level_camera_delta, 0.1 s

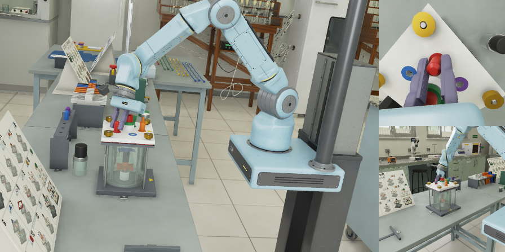R -182 433 1333, -17 91 -39, -92 0 40, 18. Base. Camera 1421, 4 29 96, 99 -12 0

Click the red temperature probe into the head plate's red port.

R500497500500500500509 B500500500
